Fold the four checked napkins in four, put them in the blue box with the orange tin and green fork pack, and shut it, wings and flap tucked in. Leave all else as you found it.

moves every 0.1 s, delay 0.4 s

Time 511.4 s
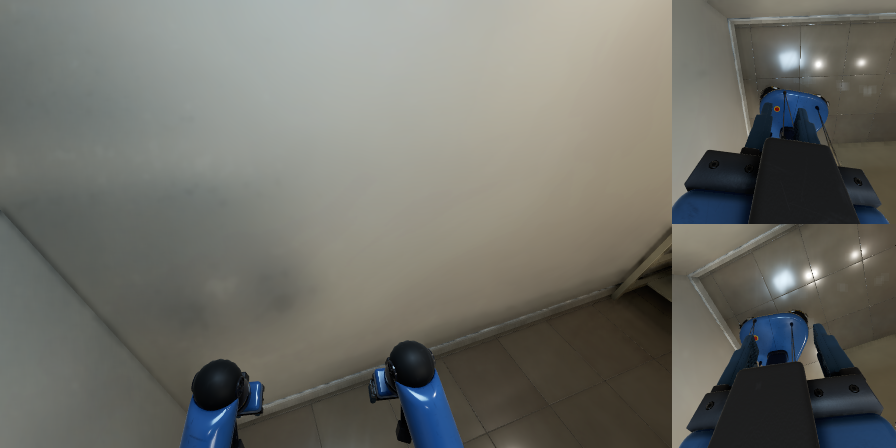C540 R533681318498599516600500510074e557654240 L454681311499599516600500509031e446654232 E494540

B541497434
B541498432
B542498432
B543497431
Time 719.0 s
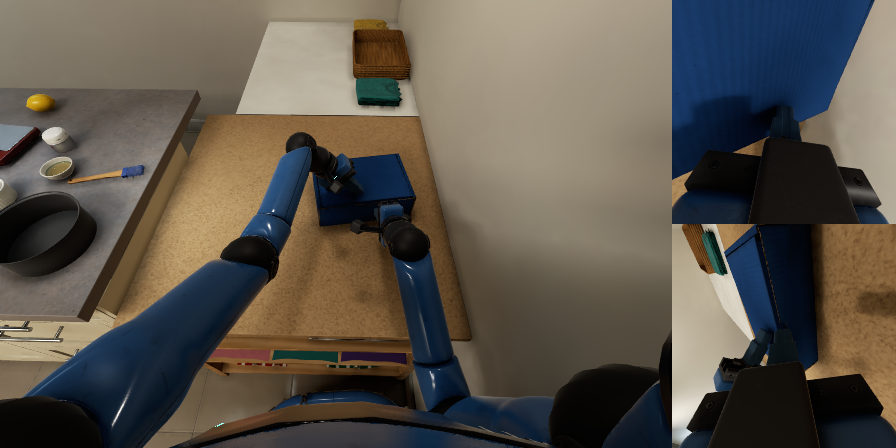C554 R531655376489558581508582443000e554650255 L520659398566574509574433511000e464614315 E497554

L500502500
L500502500
hold
L500502500
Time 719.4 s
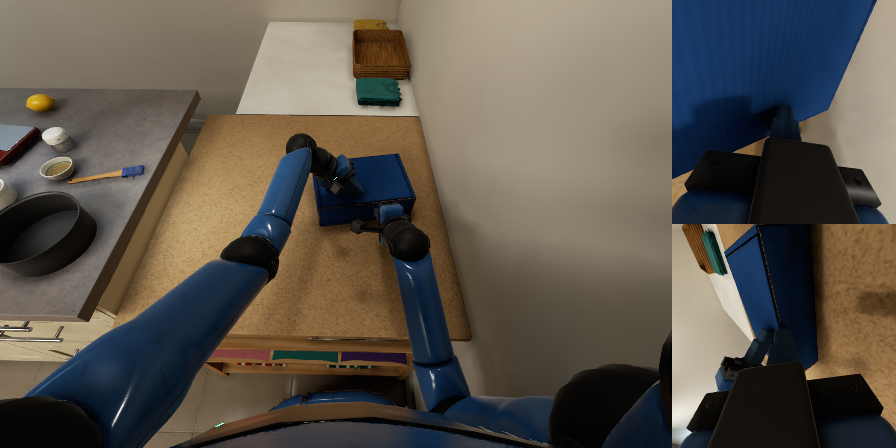C554 R531654376489558581508582443000e554650255 L520660398566574509574433511000e464614315 E497554

hold
L500501500
hold
hold
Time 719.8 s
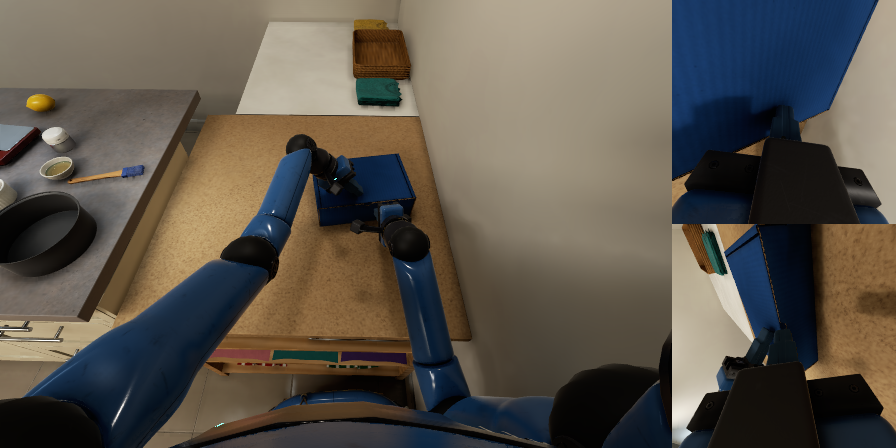C554 R531654376489558581508582443000e554650255 L520660398566574509574433511000e464614315 E497554

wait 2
R501498498500500500510 L500496500
R503495497499500500516 L499491500
R505492495 L498484500
R506489493499500500528 L496481500
R506487491498500500500 L491486500502501500500
R507486491498500499524 L487495501505500501500
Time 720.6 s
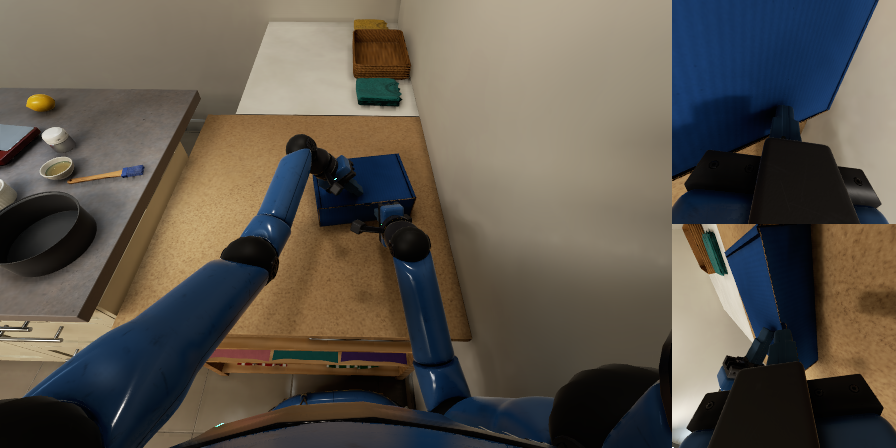C554 R532654375489558581508581442000e554650255 L520659398566574509574433511000e463614314 E497554

R507486492498500499500 L481499502506500501500
R507487492498500500511 L476499504506500501500
R507487492498500500500 L471500505506500501500
R507487492498500500512 L468500506506500500500
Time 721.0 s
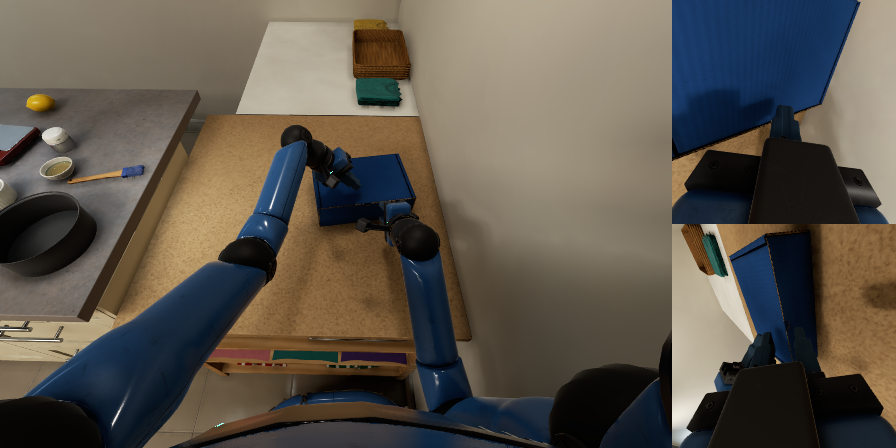C554 R535648371489560579508580441040e554650255 L516653398566575511574433508000e462616313 E497554

R506487492 L466500506506500500500
R506488492499500499512 L466500507506500501500
R506488492498500499500 L467501507506500501500
R507487493498501500510 L469500507506500501500
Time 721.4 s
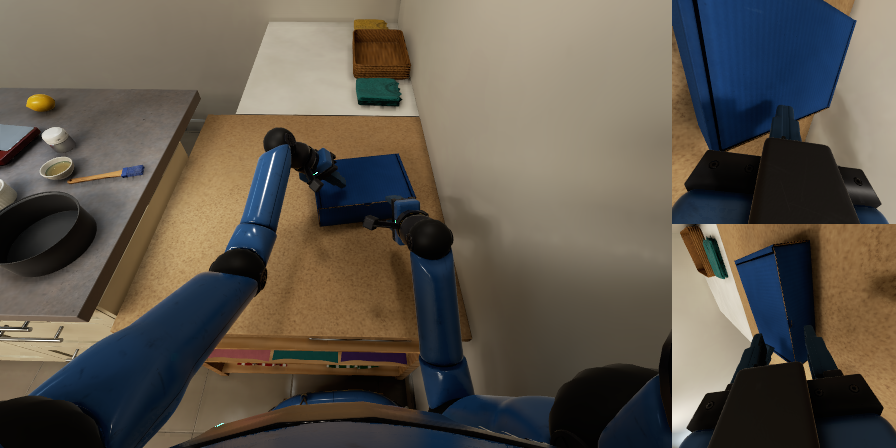C554 R538642368489562577508578438064e554650256 L504653400565574518575434502000e456620311 E497554

R507487493498501500500 L474500508506500501500
R507487492498500500505 L479502508506500501500
R507487491498500500500 L482509509507500501500
R507487491498500500503 L485518510508500501500
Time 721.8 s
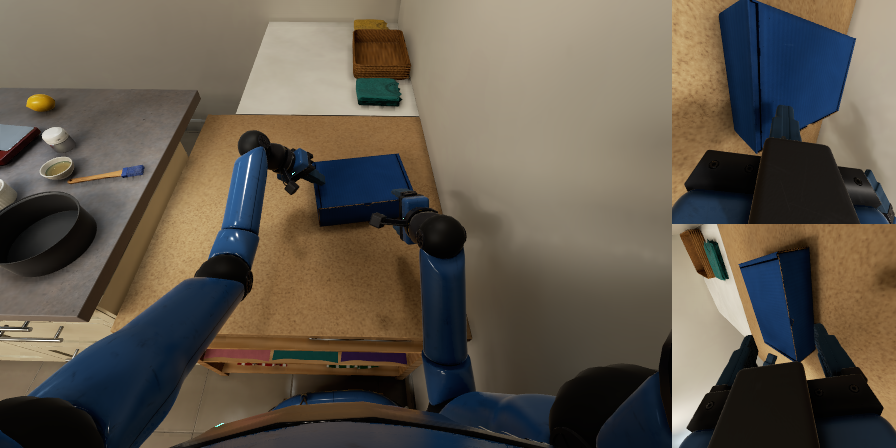C554 R541637364490564576509577437086e554650258 L489653403564572525576435496000e449622309 E497554

R507487492498500499500 L489524509507500501500
R507488493 L494527506506500501500
R506489494499500500500 L499524503
R505492494 L503520501
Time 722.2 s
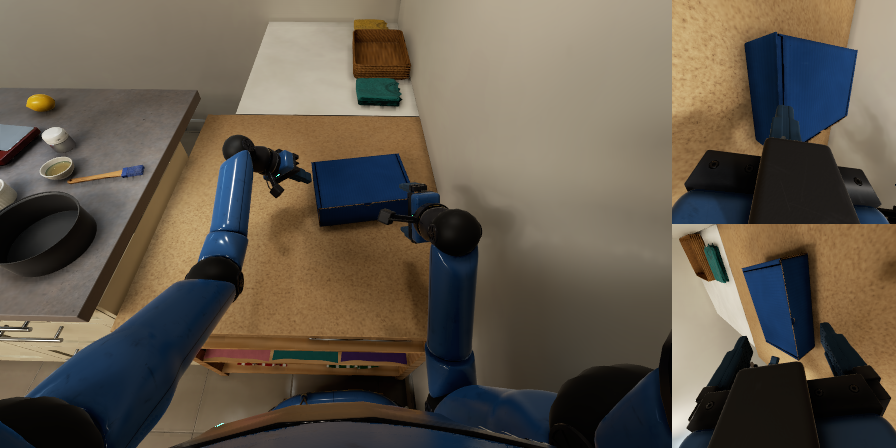C554 R544631360490566574508575434094e554649261 L481658408563570533576437488000e446623309 E497554

R503494496499500500500 L504514500
R502496498 L504509500
L502504500
L501501500
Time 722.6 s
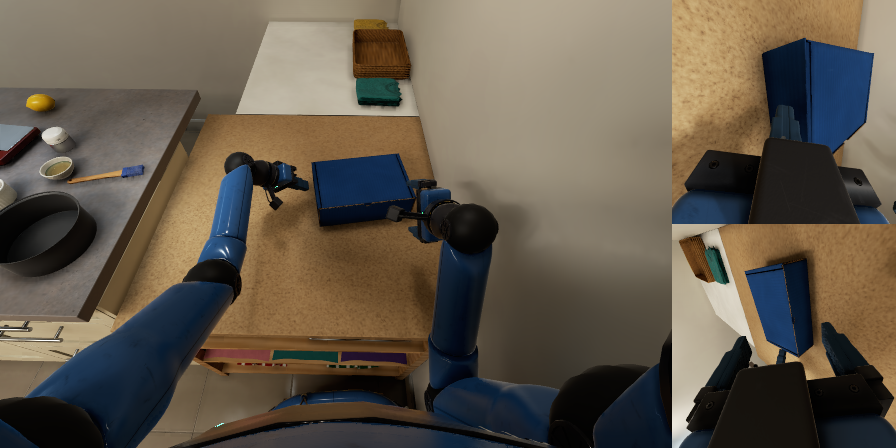C554 R546626357490567573509574433094e554649264 L480668409563569536577438485000e445623308 E497554

hold
hold
hold
hold
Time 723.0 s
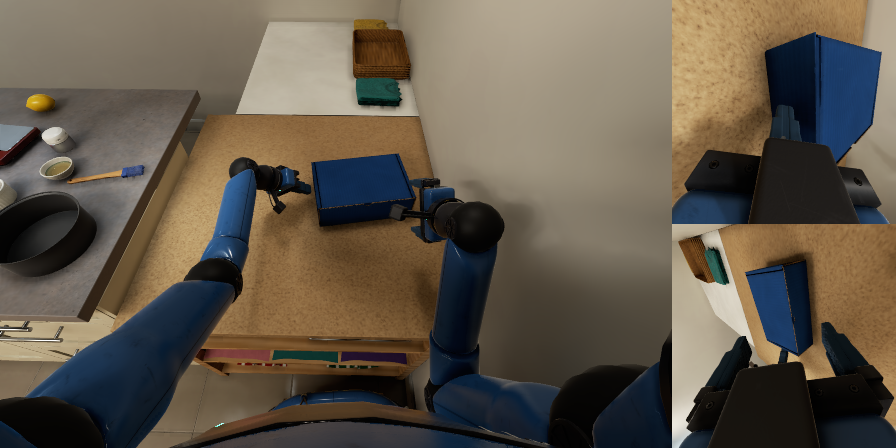C554 R547626357490568573509573433094e554649265 L481671409563569536577438485000e446623308 E497554

hold
R500499499
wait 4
L502500500
L504500499
L505499499
L506499500
L507499500
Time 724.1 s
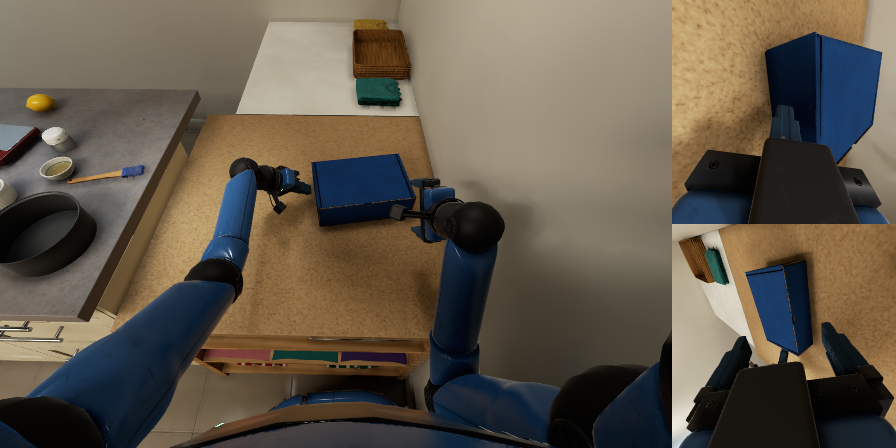C554 R547625357490568573509573433094e554649265 L481671409563569536577438485000e446623308 E497554

L507500500
L507500499
L508500499
L508500499
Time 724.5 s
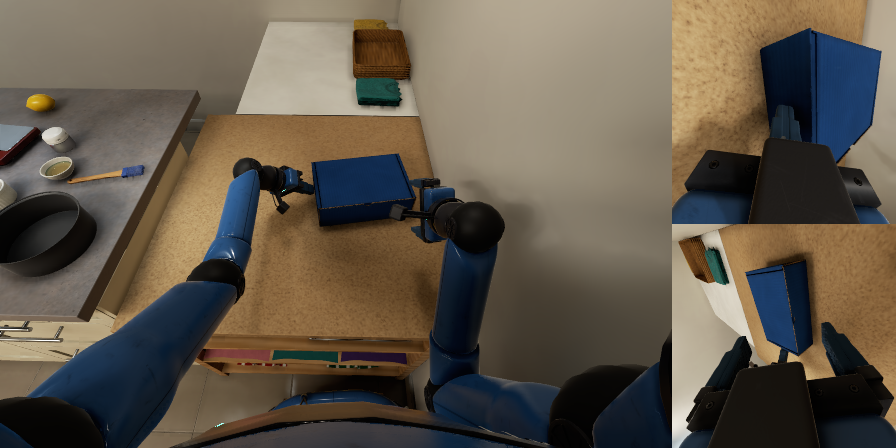C554 R547625357490568573509573433094e554649265 L484671409563569536577438485000e447623308 E497554

L508500500
R500500500 L508500500
L508500500
L507500499
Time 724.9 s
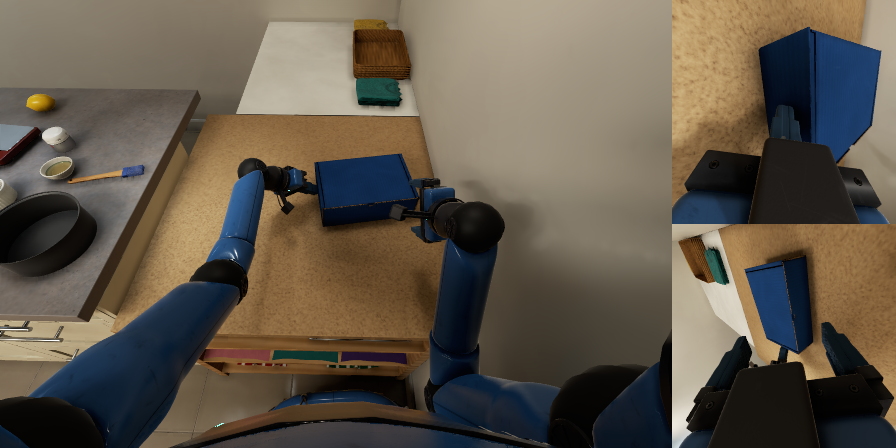C554 R547625357490568573509573433094e555649265 L487671409563569536577438485000e449623308 E497554

L506500499
L506500500
L505500500
L503499500
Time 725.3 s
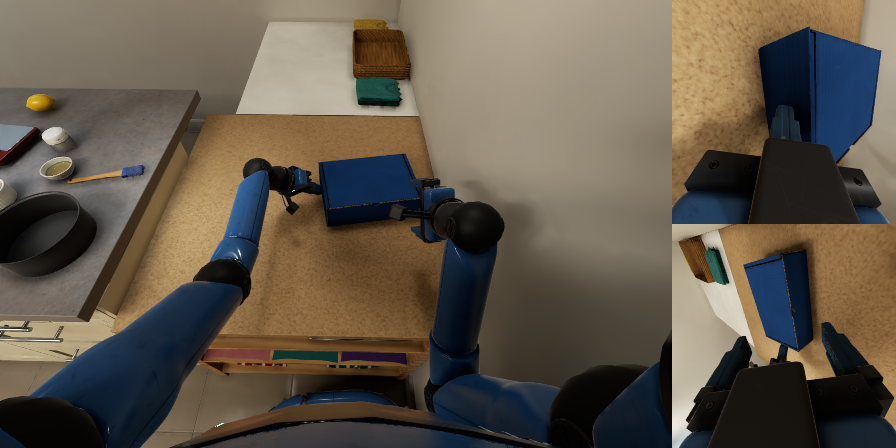C554 R547625357490568573509573433094e555649265 L490671409563569537577438485000e450623308 E497554

hold
hold
hold
hold
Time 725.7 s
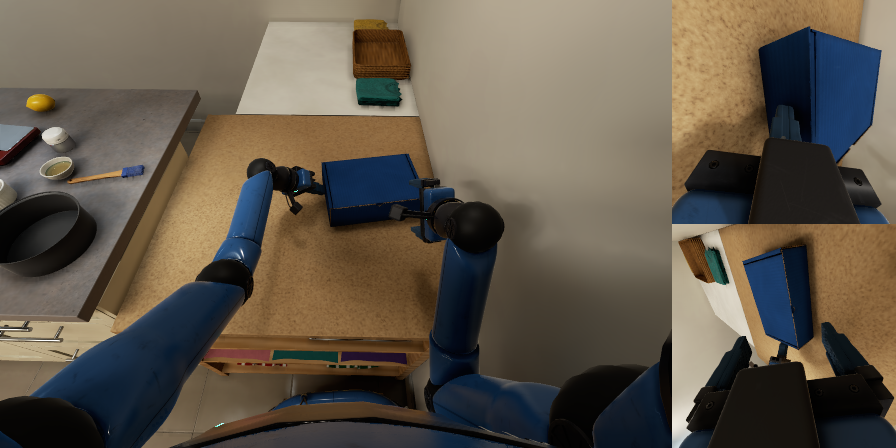C554 R547625357490568573509573433094e554649265 L492671409563569536577438485000e451623308 E497554

hold
L497498498
L492497497
L486495495
L481492492501500501511
L478489489501498502500
L478487488502497504524
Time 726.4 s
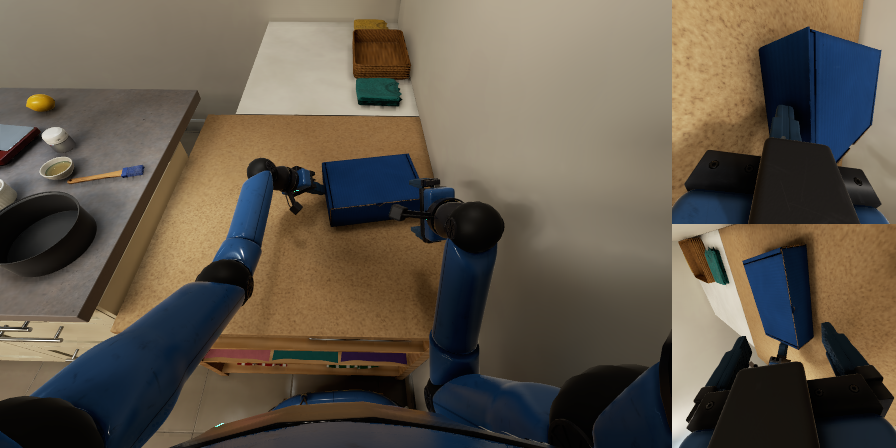C554 R547625357490568573509573433094e554649265 L491671408563569536577438485000e450624307 E497554

L479485487502496505500
L479484485503496506518
L479483484503496506500
L481482483503495506513
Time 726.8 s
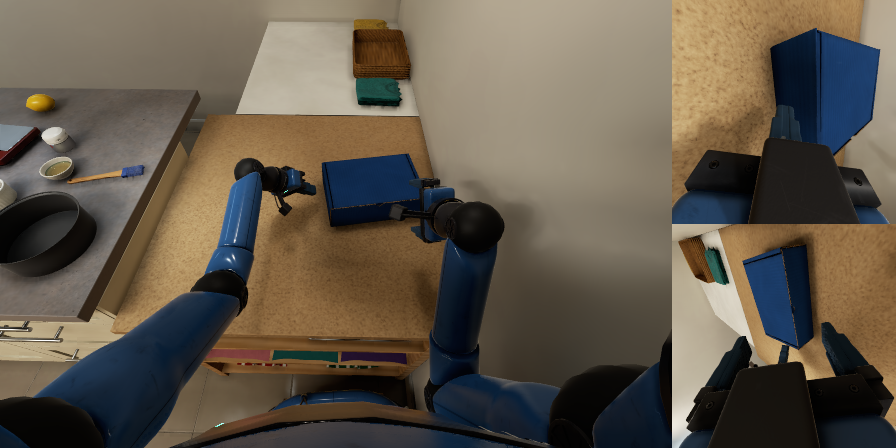C554 R547625357490568573509573433094e555649265 L483667405560570539579440486012e447630301 E497554

L482481482503495507500
L482482482502496507512
L482483482502496506500
L483484481503495506506
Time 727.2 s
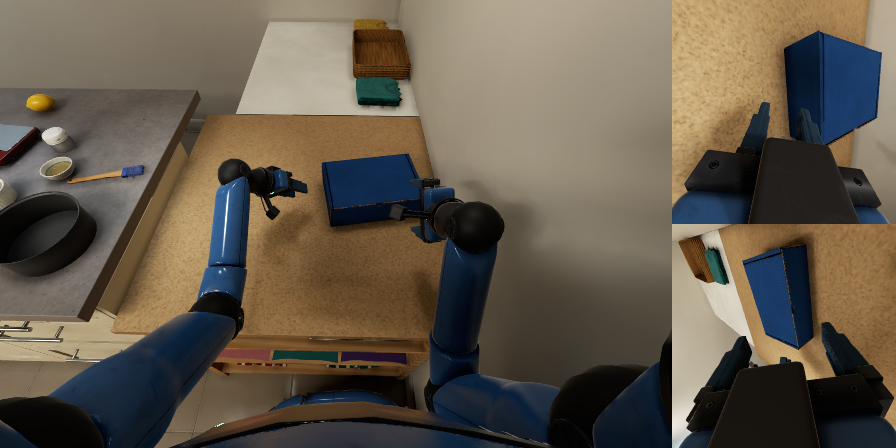C554 R547625357490568573509573433094e554649265 L473659398551573546585448489044e446636293 E497554

L484485480503496506500
L484485480503496506506
L484485479502496506500
L485486478502496505506
